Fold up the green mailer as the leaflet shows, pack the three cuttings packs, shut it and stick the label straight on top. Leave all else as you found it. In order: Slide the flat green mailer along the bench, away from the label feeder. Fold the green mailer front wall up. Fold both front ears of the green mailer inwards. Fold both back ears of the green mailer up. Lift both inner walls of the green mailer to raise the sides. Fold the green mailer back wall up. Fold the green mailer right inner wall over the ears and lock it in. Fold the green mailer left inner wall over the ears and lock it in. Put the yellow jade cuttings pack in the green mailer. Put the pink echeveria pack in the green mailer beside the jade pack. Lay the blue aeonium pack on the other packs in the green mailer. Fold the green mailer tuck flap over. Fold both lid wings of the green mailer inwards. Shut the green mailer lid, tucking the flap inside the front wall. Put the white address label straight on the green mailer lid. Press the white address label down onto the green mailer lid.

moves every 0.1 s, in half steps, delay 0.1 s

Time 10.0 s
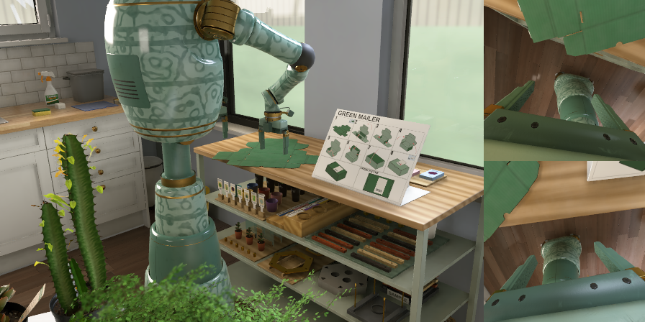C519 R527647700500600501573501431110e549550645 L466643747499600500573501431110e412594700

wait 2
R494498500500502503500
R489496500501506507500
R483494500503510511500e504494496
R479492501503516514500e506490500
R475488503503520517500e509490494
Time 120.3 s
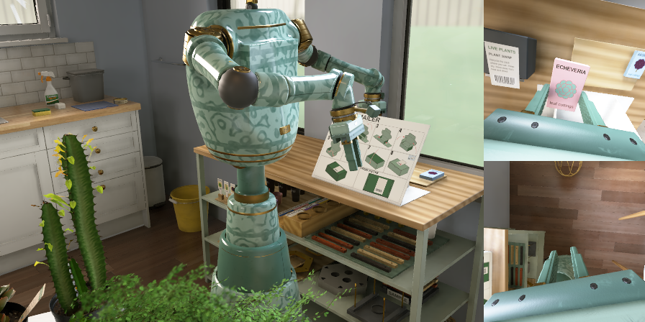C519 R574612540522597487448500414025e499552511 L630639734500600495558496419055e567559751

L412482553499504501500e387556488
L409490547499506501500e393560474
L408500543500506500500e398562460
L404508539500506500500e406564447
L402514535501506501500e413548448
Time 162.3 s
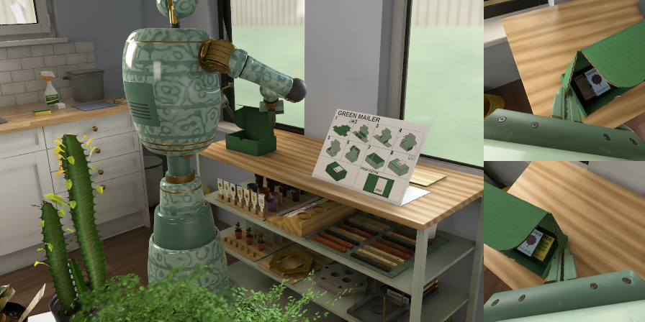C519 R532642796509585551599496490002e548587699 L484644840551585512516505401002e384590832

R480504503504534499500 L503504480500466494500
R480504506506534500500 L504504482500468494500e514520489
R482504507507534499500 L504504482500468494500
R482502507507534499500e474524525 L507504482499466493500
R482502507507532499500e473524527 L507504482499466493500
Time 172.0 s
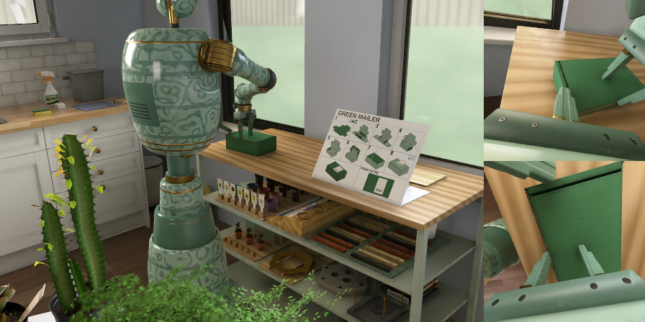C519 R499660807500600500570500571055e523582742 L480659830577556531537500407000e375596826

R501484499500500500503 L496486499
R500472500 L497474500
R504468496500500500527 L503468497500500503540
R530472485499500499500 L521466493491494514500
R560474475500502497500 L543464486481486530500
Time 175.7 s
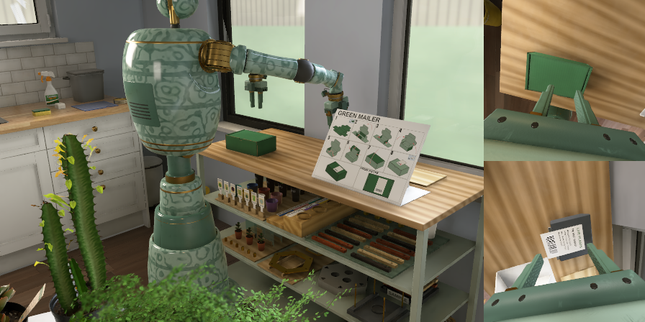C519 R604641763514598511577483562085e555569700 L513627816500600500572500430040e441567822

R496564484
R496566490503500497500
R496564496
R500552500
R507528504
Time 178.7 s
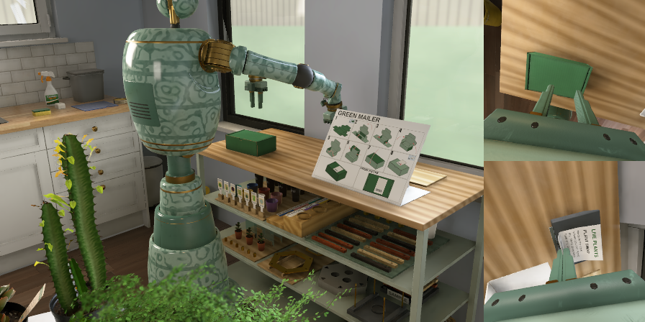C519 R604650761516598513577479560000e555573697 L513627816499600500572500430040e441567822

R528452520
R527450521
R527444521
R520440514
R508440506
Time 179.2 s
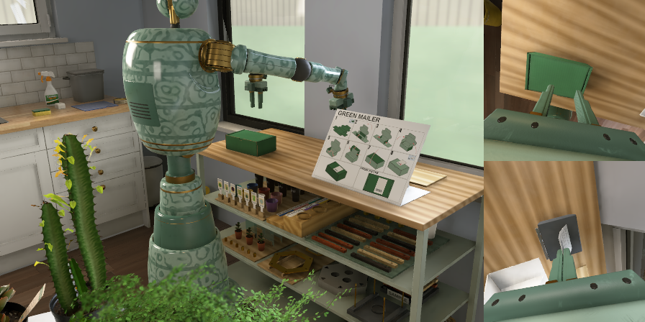C519 R611636767516598513577480560000e554568707 L513627816499600500572500430040e441567822

R503460500
hold
hold
R499500501
hold
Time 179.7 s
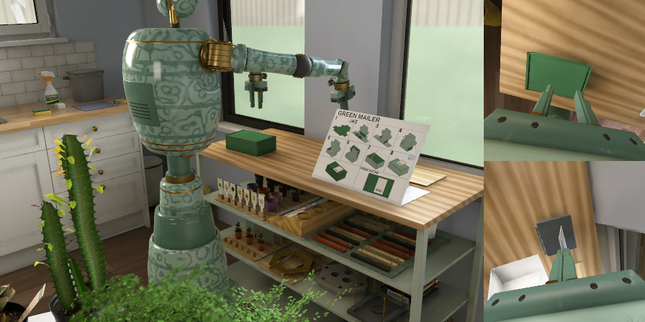C519 R612629767516598513577479560000e554565707 L513627816499600500572500430040e441567822

hold
R473494510503498494500 L499478499
R443490522509498489500 L500462500
R422488529511498486500e515488435 L501486499
R409490533514496486500e512484452 L500520497500498500500
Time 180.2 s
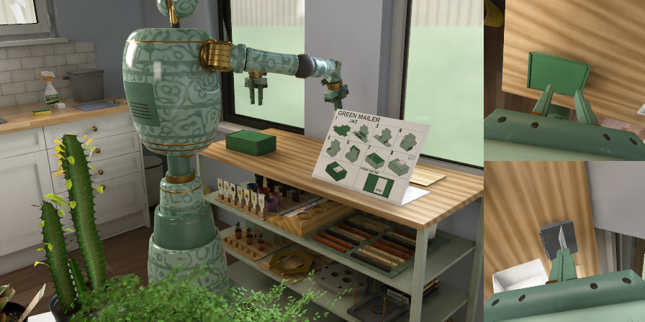C519 R604628770522596517575473560000e556564700 L513622816500600500572500430040e441565823

R405494537514496486500e506494466 L499524499
R405494537514496486500
R405498537514496486500
R405500537514496486500
R405504537513496485500
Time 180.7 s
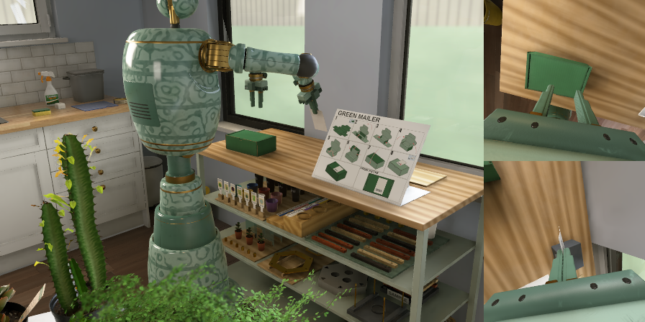C519 R578626780534589530568454558000e558563692 L513626816499600500572500431040e442566822

R406506536513498485500
R408508535516498485500
R406512536516496485500
R406512536513496485500
R406512536513496485500e477534556
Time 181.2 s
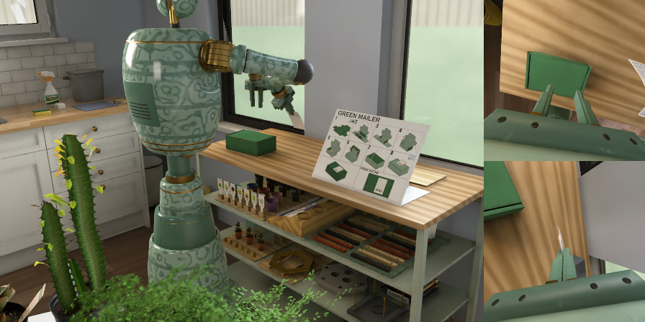C519 R552629789545578543558437552000e555570699 L513626816499600500572500431040e442566822

R408514535514496483500e471536559
R408514535514496483500
R406514533514498486500
R408516535514498486500
R408516535514496483500
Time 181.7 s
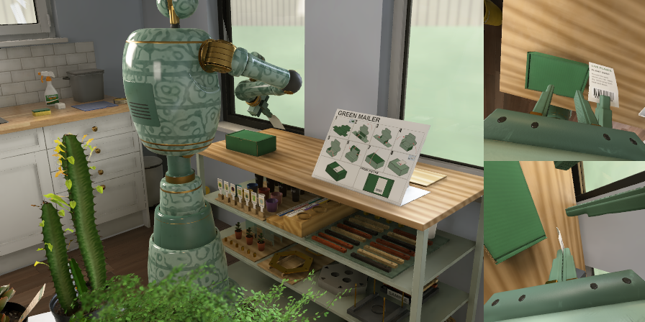C519 R527633799555564554547423544000e546581715 L513626816499600500572500431040e442566822

R408514535514496483500e435548556
R416512529511496486500e436538549
R433510524509498489500e446530536
R462506512507498493500
R487502504
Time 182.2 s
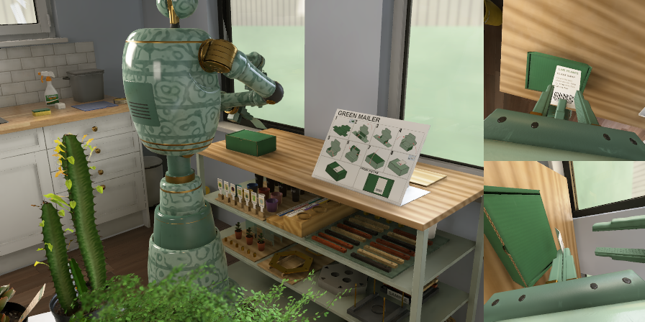C519 R505636807561551561535414536000e529593728 L513626816500600500572500431040e442566822

R499500499
hold
R500502500 L500502500
R503520506 L501514501
R504540510 L501532501
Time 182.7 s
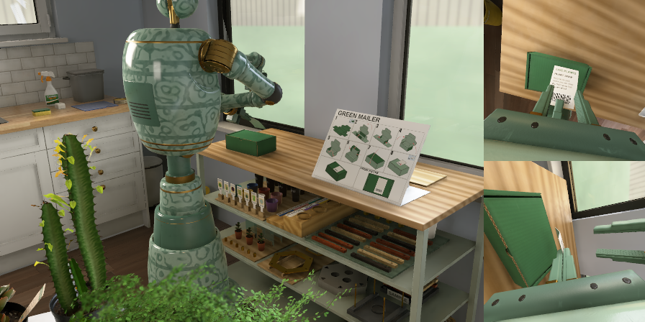C519 R505637807560550562535413535000e528594729 L513627816500600500572500431040e442566822

R500546503499502499500 L503548503
R492542494 L503556503
R487538490 L503560503
R489534489e492510500 L503562503
R490532487e492508500 L503562503
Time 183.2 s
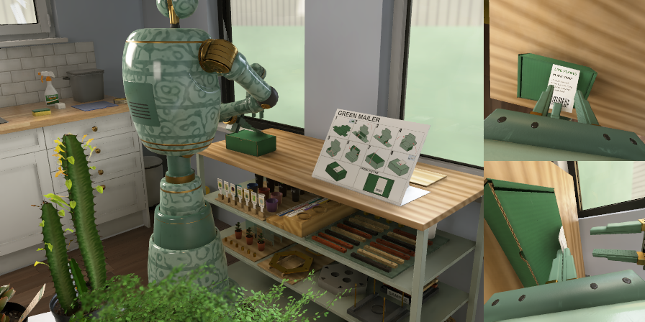C519 R504649807561550561535413536000e523598729 L514641817499600500572500431040e443574818

R490528490 L504558504
R492524491 L503550503
R493520493 L501540501
R496512496 L501532501
L500530500
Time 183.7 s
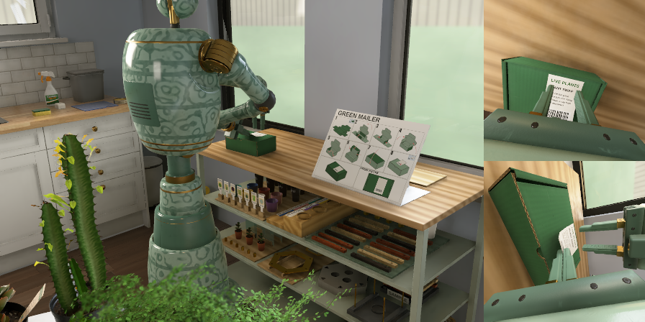C519 R502656804561550561535413536000e521601729 L515655818499600500572501431040e446581812

L501528499
L499526499
L499516499
hold
L499506501500500500500
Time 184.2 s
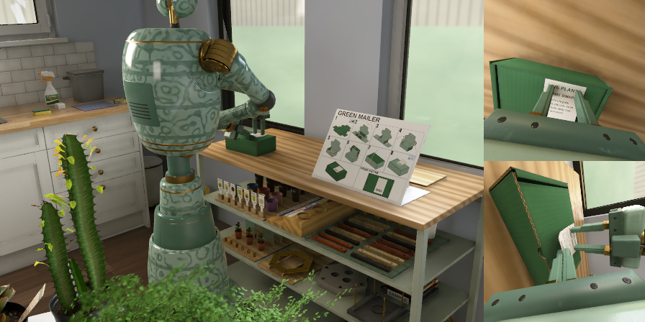C519 R502656804561550562535413535000e521601729 L515661818500600500572500431040e447583808

hold
R500500500499500501514
R501494501
R504486504500500500521
R507484507
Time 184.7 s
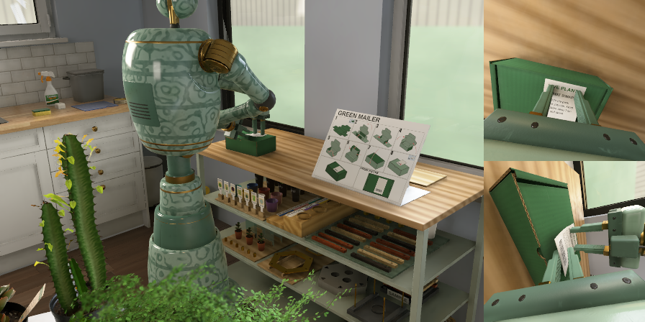C519 R502655804561550561535414536026e521601729 L515661818500600500572500431040e447584808

R504486504
R492492491
R479496479500498500500
R475500472e497512489
R479498470500500500514 L499504501
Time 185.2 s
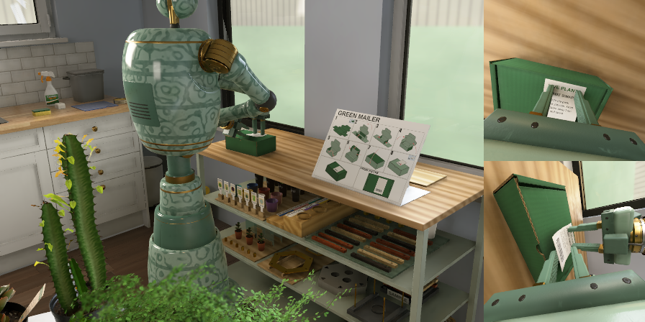C519 R500653802560550562535413536026e522601728 L515661818500600500572500431040e447584808

R493484462500500500500 L499494501
R513470451 L496484499
R539466439 L486482483
R561468434e566476441 L473490470
R571468433e571462438 L469502471
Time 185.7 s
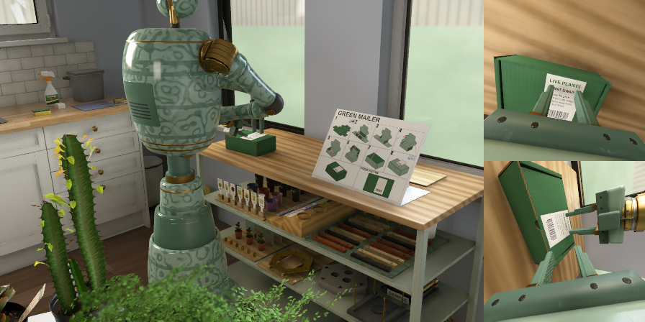C519 R504647789560550562535414536040e528603718 L513658815500600500572500431040e445583811

R573470434e567458434 L476508479
R566472441e556460437 L485516484
R554476449e544462445 L490518490
R531486469 L496500496
L496482496
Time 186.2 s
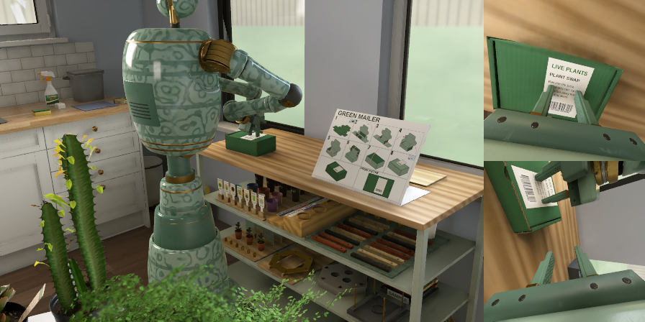C519 R521640773560550562535413536040e545592702 L508661811500600500572500431040e439586815

L483480486
L471490473
L472502472
L478510477
L486518486
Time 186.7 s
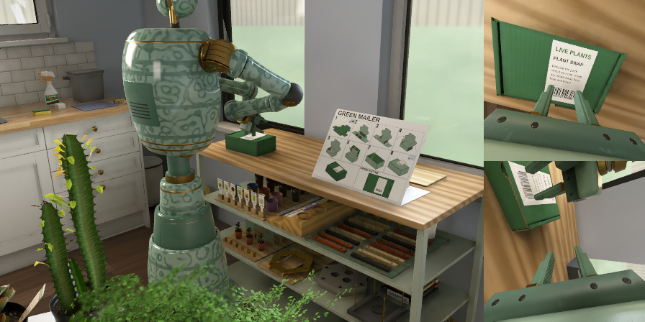C519 R521640773560550562534413536040e546591701 L503659806500600500572500431040e435585819

L492522491
L496514496e501502499
hold
hold
hold
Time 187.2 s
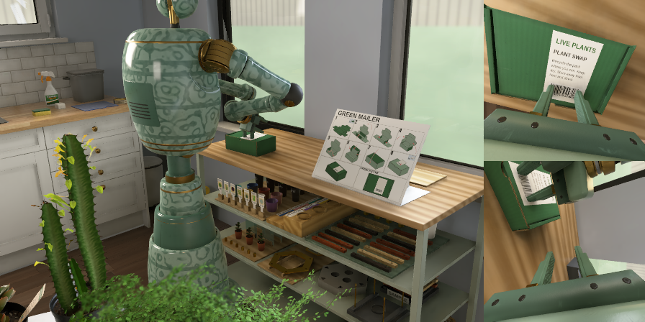C519 R521640773560550562534413536040e546591701 L502661804500600501572500431040e434586819

L497474500
L493440504499500501520
L483416522
L470414541
L467420546
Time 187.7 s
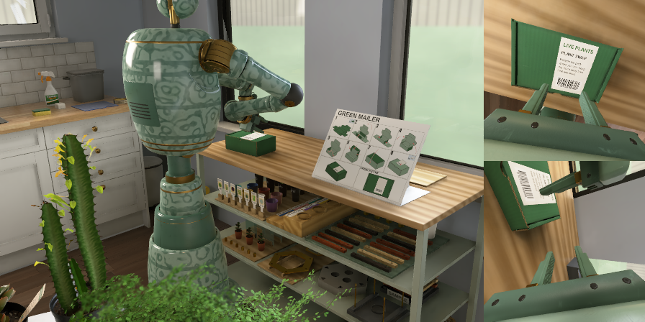C519 R521640773560550562535413536040e546592701 L499648807500600500572500431060e432581824

L470434541
L483462522
L494486506
hold
hold
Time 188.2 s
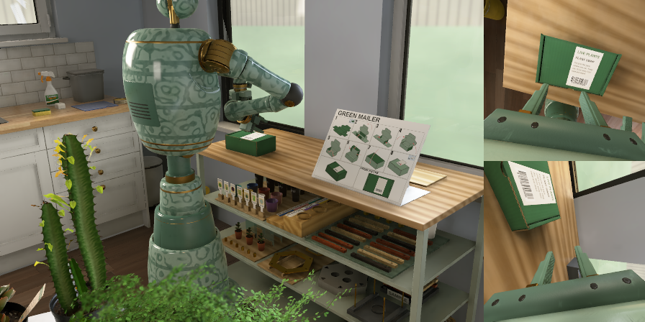C519 R521640773560550562534413536040e546591701 L494637814500600500572500431060e425573831

hold
hold
hold
hold
hold
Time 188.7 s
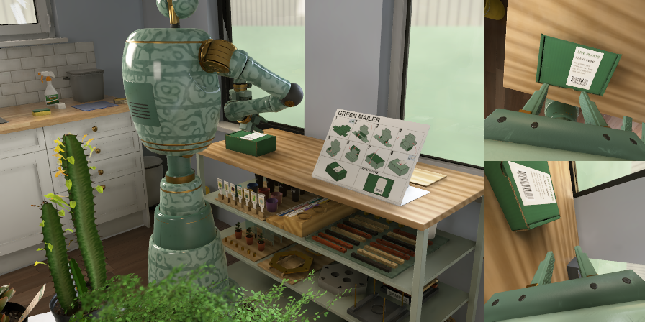C519 R521640773560550562534413536040e546591701 L494637814500600500572500431060e425573831

hold
hold
hold
hold
hold
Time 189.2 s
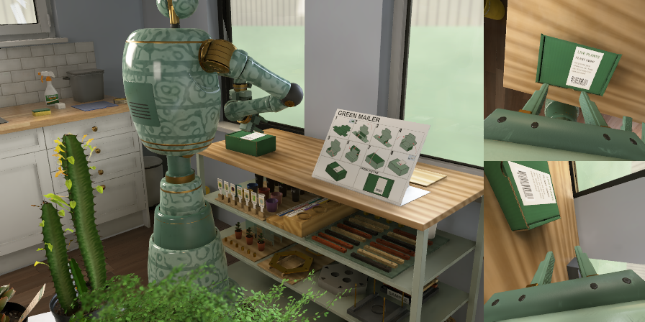C519 R521640773560550562534413536040e546591701 L494637814500600500572500431060e425573831

done
